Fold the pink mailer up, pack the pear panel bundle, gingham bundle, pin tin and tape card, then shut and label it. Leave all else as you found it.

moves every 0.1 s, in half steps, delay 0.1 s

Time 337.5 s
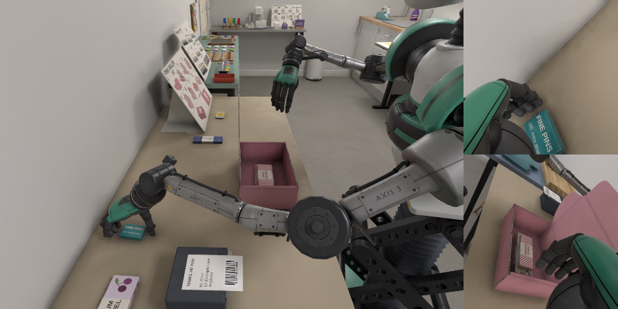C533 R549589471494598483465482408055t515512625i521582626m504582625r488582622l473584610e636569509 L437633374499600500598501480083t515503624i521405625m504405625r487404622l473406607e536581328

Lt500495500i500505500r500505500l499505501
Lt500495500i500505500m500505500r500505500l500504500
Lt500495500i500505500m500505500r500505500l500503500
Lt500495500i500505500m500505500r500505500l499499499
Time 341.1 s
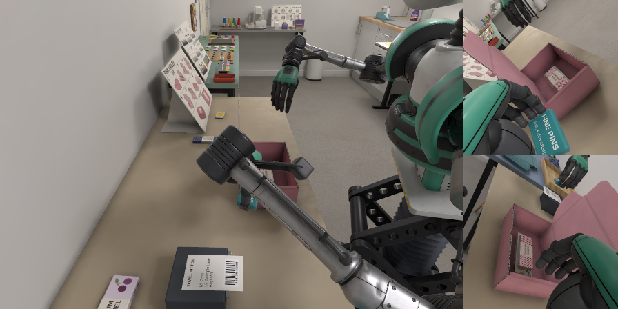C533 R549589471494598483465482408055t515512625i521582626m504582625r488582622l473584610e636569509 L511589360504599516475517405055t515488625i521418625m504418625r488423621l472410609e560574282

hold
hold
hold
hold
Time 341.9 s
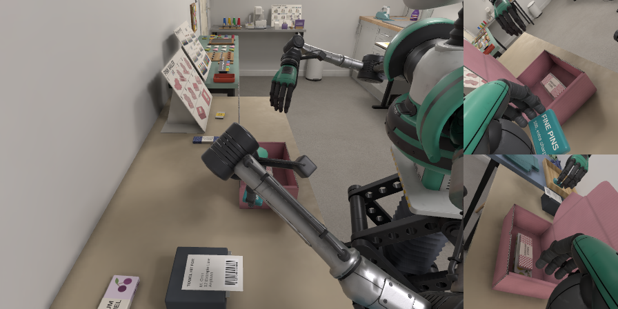C533 R547589471494599484468483407055t515512625i521582626m504582625r488582622l473584610e634569512 L513589361505598517474518405055t515488625i521418625m504418625r488423621l472410609e563575284

B496455548
Li500511499m500507499r499501501 B496451552
B496451552
B496455549
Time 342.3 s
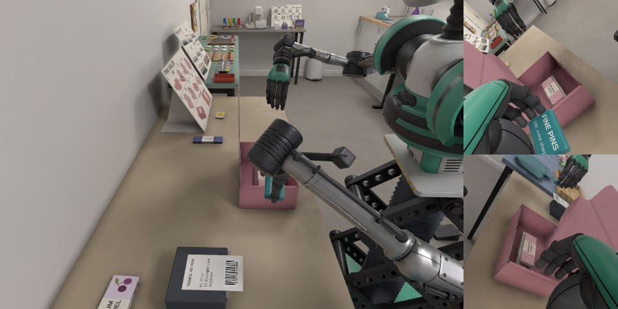C533 R544589478497598483481482404055t515512625i521582626m504582625r488582622l473584610e624569529 L525589364502598517487517402055t515488625i521418625m504418625r488423621l472410609e584575294

Lr501503500 B497461542
B497470533
B498481520
Lr500499500
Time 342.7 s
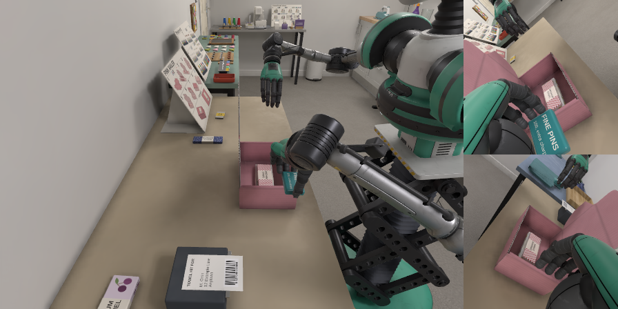C533 R539589483499598482493482402055t515512625i521582626m504582625r488582622l473584610e612569543 L535588368500599517500517401055t515488625i521418625m504418625r488425622l472410609e602575305

hold
hold
Lr500501500
hold
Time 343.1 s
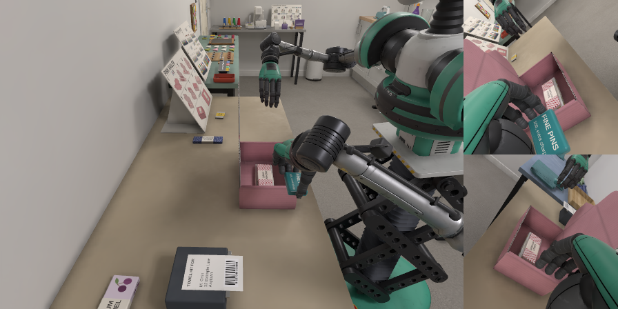C533 R538589483499598482494482402055t515512625i521582626m504582625r488582622l473584610e611569545 L536589367500598518501518402055t515488625i521418625m504418625r488424622l472410609e604575306

hold
hold
Lr500499500
hold
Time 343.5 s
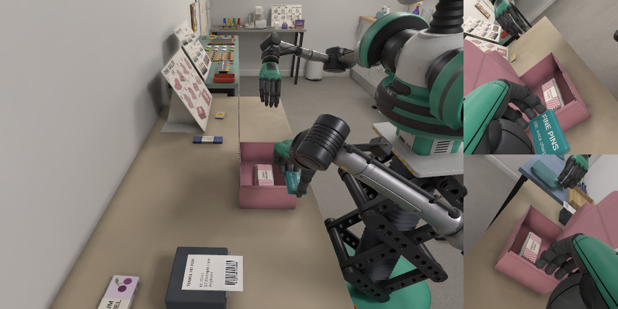C533 R538589483499598482494482402055t515512625i521582626m504582625r488582622l473584610e611569545 L536589368500598517501517402055t515488625i521418625m504418625r487425622l472410609e604575307

hold
L495512544496500500500
L490526588491502500500
L485530608491502500500
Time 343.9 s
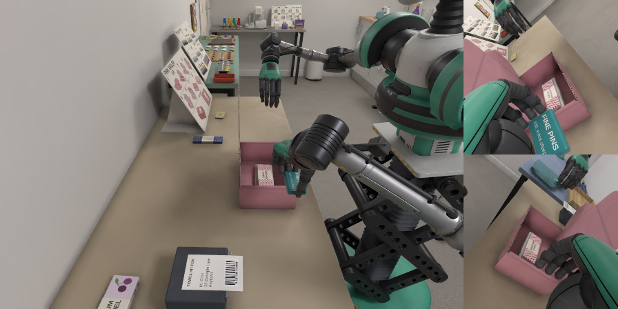C533 R538589483499598482494482402055t515512625i521582626m504582625r488582622l473584610e611569545 L535590371500599516501516401055t515488625i521418625m504418625r487424622l472410609e603576308

L484528610491502500500
L486528609491500500500
L487530607493500501500
L487530607493500501500
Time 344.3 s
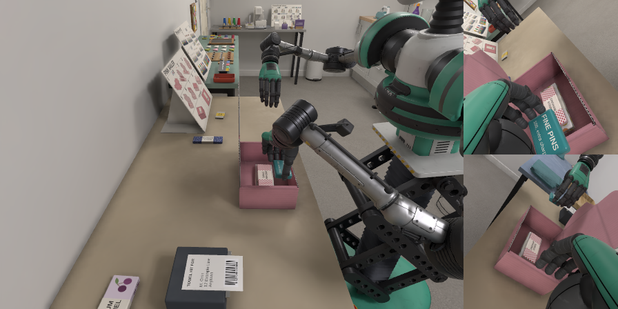C533 R538589483499598482494482402055t515512625i521582626m504582625r488582622l473584610e611569545 L532596394501600509499509400055t515488625i521418625m504418625r487424622l472410609e589582318

L486530609491502500500
L485530608490502502500
L485528601492502503500
L492516565
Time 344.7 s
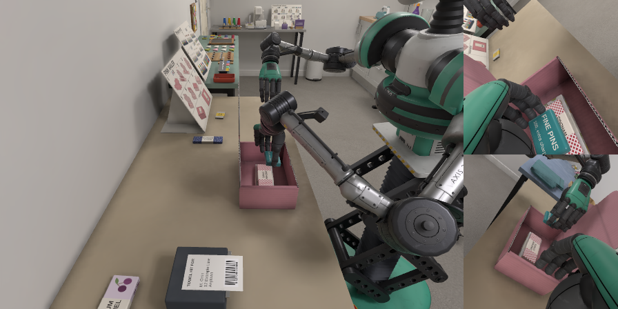C533 R538589483499598482494482402055t515512625i521582626m504582625r488582622l473584610e611569545 L529604419501600501498501400055t515488625i521418625m504418625r487424622l472410609e575586338

L500504524
Lt502482498r500501500
hold
hold
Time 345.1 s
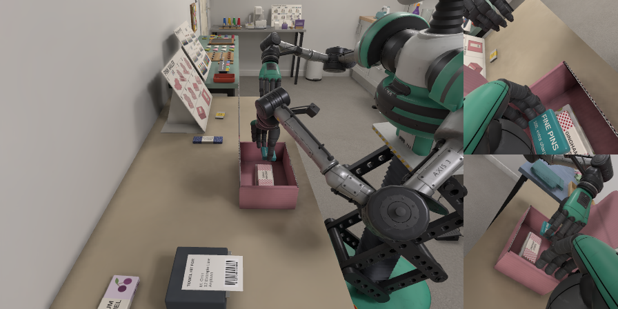C533 R538589483499598482494482402055t515512625i521582626m504582625r488582622l473584610e611569545 L529605425500600500498500400055t515488625i521418625m504418625r487424622l472410609e574587340

hold
L496532500
L491564500
L491574500
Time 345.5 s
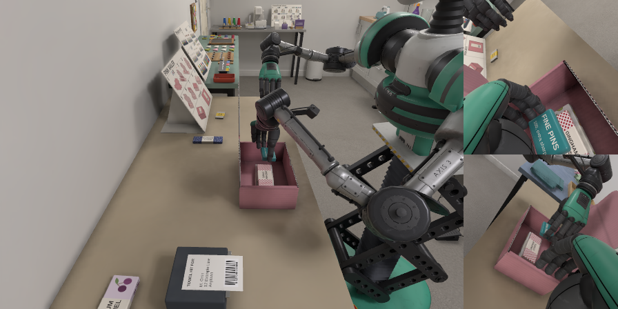C533 R538589483499598482494482402055t515512625i521582626m504582625r488582622l473584610e611569545 L528607425499600500498500400055t515488625i521418625m504418625r487425622l472410609e575587340

L492566503
L496554503t500482497m501506499r500499500
L499538502
L503520499
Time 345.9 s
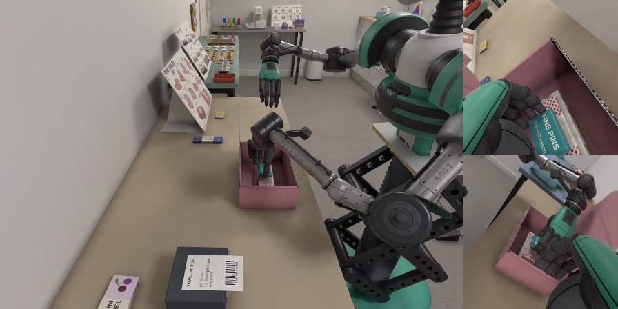C533 R538589483499598482494482402055t515512625i521582626m504582625r488582622l473584610e611569545 L526622425500600500498500400055t515488625i521418625m504418625r487425622l472410609e578591341

hold
hold
L500504500498500499500t501483498r500501500
hold
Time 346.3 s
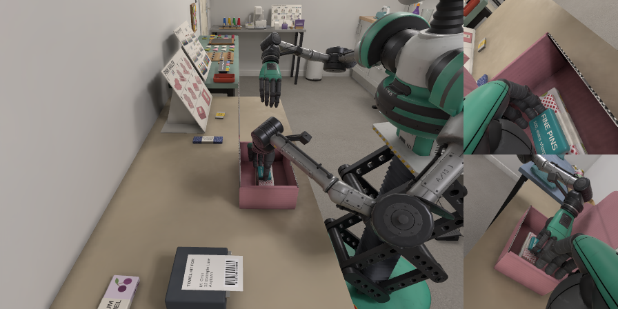C533 R538589483499598482494482402055t515512625i521582626m504582625r488582622l473584610e611569545 L527624425499600501498501400055t515488624i521418625m505418625r487424622l472410609e579592341

R496500503500502500500t500497500i500503500m500503500r500503500l500504500 Lt501487499i500508500m500505499
R483504521501516498500t500496500i500504500m500504500r500504500l500503500 Lt500495500i500503500m500502500
R468510540504530497500l500503500 Lt500501500i500499500m500499500r500499500
R461512550504536497500 Lt500501500i500499500m500499500r500498500l500499499
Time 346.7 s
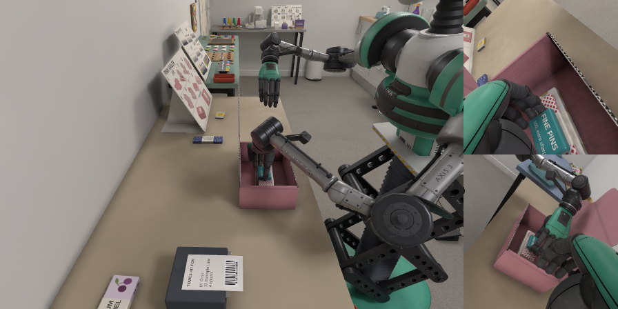C533 R537589485499598483489482402059t515510625i521584626m504584625r488584622l473587610e612568545 L526624425500600500498500400056t515488624i521418625m505418625r487425622l472410609e579592341

R461510550504536497500 Lt500502500i500498500m500498500r500496500l500498499
R461510550504536497500 Lt500502500i500498500m500497500r500496500l500496499
R461510550504536497500 L501492498t500506500i500495500m500494500r500493500l499493498
R462512548504536497500 L501454498503500499500t500506500i500494500m500494500r500487500l499493497
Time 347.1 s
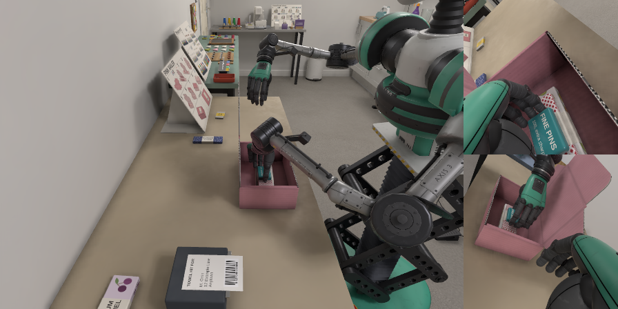C533 R528592496497599485463485408063t515508625i521586626m504586625r488586622l473588610e614565547 L526625425500600500498500400060t515491624i521416625m505415625r487422622l473410609e579592341

R462512548504536497500 L501414498506498501500l500497499
R459512549504536497500 L501404487506498501500m499499500l500499500
R459512549504536497500 L507414472507500499500l500501500
R460510547504536497500 L509434447507500499500l500502501
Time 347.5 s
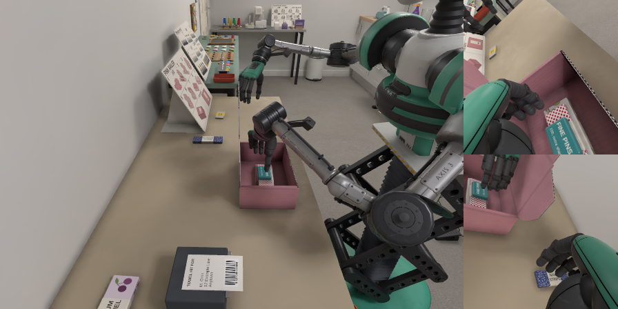C533 R520595507496599488440488421063t515508625i521586626m504586625r488586622l473588610e615564547 L527610424499600503499503400072t515496624i521410625m505410625r487409622l472405607e576589339

R460510547504536497500 L513450425507498499500l500502501
R462510548504536497500 L517464408505498498500
R462510548505536498500 L518472400504500500500
R460512547505536498500 L518476396506500501500
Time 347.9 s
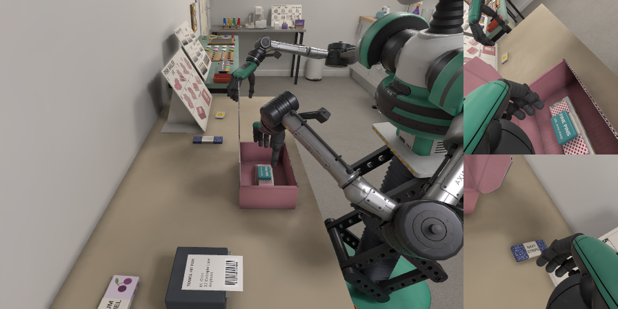C533 R511597518496600491420492440063t515508625i521586626m504586625r488586622l473588610e613564547 L529598409500600508500508400072t515497624i521410625m504410625r487409622l472407608e581585328

R460512547504536497500 L518476396507500499500
R459510549504536497500 L518476396505500498500
R459510549505536498500 L518476396505500498500
R460512547505536498500 L518476396505498498500
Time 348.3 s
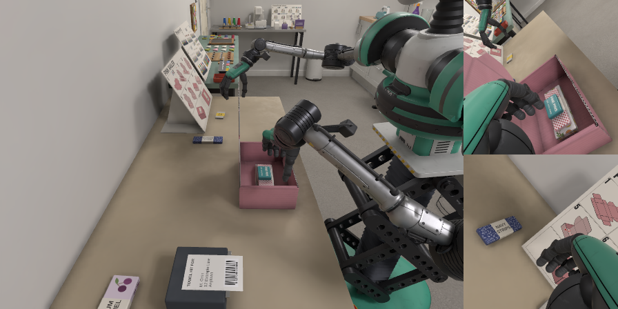C533 R503600529497600494407495463063t515508625i521586626m504586625r488586622l473588610e608566545 L533593387499599513500513401072t515497624i521410625m504410625r487409622l472408608e594580314

R462512548504536497500 L517478404505498498500
R459510549504536497500 L509486438
R459512549505536498500
R460516547505536498500
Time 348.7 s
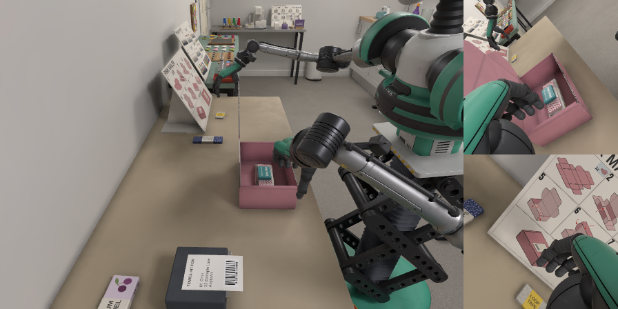C533 R494602539498600497401498489063t515508625i521586626m504586625r488586622l473588610e602568542 L536588369499598517501517402072t515497624i521410625m504410625r487409622l472408608e604574306

R464524543504532497500
R476550528504522497500
R490574513503512499500
R496556503
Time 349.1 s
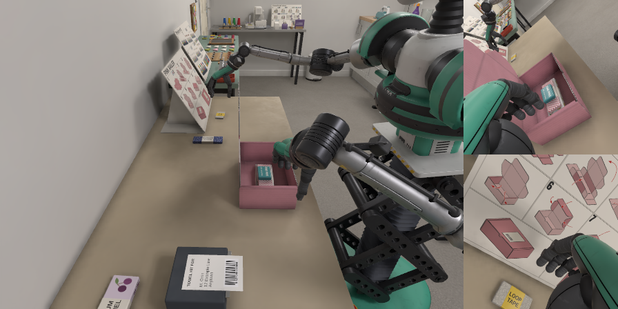C533 R487608548500600499401500512063t515508625i521586626m504586625r488586622l473588610e594570538 L536589369500599517501517401072t515497624i521410625m504410625r487409622l472408608e604574306

hold
hold
hold
hold
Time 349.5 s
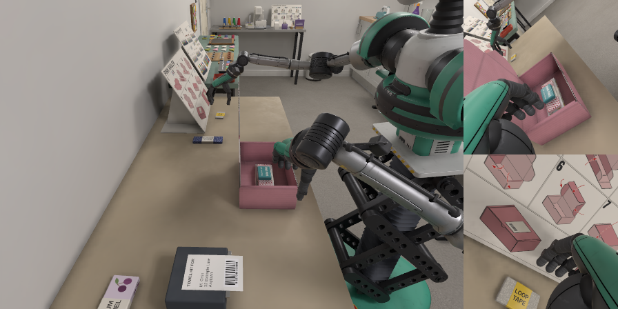C533 R487616549500600500401500514063t515508625i521586626m504586625r488586622l473588610e594572537 L536589369500599517501517401072t515497624i521410625m504410625r487409622l472408608e604574306

hold
hold
R500498500
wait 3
R500534500
R501566498
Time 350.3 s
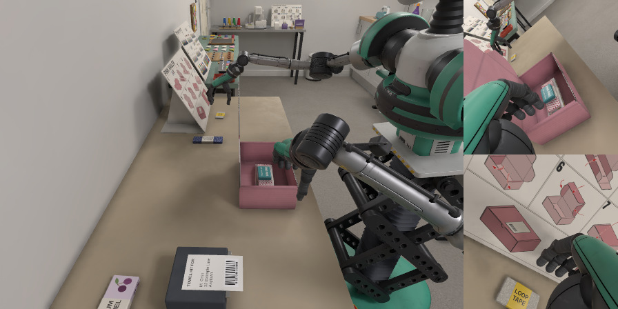C533 R487615549500600500401500514063t515508625i521586626m504586625r488586622l473588610e594572537 L536589369500599517501517401072t515497624i521410625m504410625r487409622l472408608e604574306

R503574499
R502560501
R500542500
R500528500
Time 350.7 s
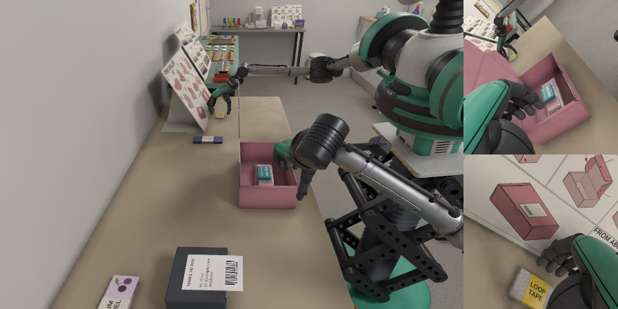C533 R487629549500600500401500514063t515508625i521586626m504586625r488586622l473588610e594577534 L536589369500599517501517401072t515497624i521410625m504410625r487409622l472408608e604574306

hold
R504512500 L500500500
Ri500501499
Rm501500500
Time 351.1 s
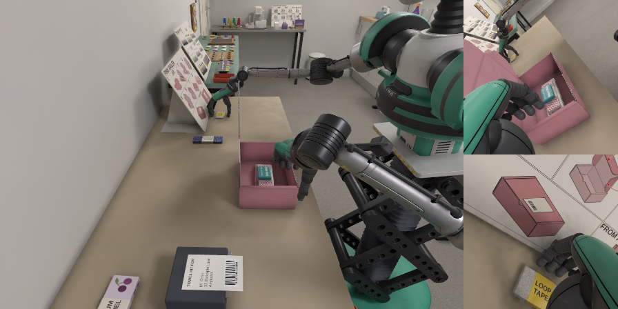C533 R486631549499600500401499514062t515508625i521585626m504586625r488586622l473588610e594577533 L536589368500599517501517401072t515497624i521410625m504410625r487409622l472408608e604574306

Rt500503500i500499500m501497501r500497500
R503504499t500505500i500494500m500495500r500495500l500498500
R503498499
R502496501t500504500i500495500m500495500r500495500l500498499
